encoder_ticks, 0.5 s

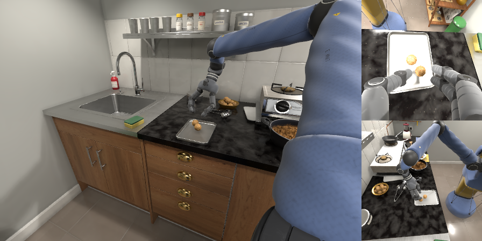R joints -16 126 -2 86 -63 64 87, 637 -681 88, 1 49 -87, 96 25 15, 45, tips 0 -34 176, 15 33 178, -15 33 178. Torso joints 414. Base. Head -43 26. Camera 121 -70 421, 66 -61 -44, -68 -73 0
1868,3480,2031,3023,1334,2779,3037,45,0,-34,176,15,33,178,-15,33,178,414,0,0,2048,1558,2340

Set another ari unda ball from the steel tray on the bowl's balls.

1863,3457,2044,3031,1336,2787,3053,45,0,-34,176,15,34,178,-15,34,178,414,0,0,2048,1559,2342
